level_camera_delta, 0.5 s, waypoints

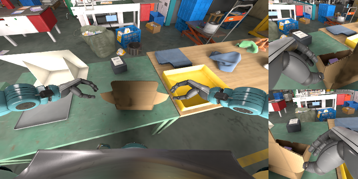R 199 372 240, -72 70 1, 2 0 100, 27, tips 15 26 124, 21 68 126, 4 68 125. L -202 373 248, 72 70 -2, -2 0 -100, 28, tips 15 -25 124, 21 -68 125, 5 -68 125. Base. Head 0 54. Camera 1378, 0 81 58, 100 0 0

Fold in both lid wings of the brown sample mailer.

R458517502501498497501t500500500i500501500m500500500 L545518500501502504500t500500500i500500500m500500500 E499500
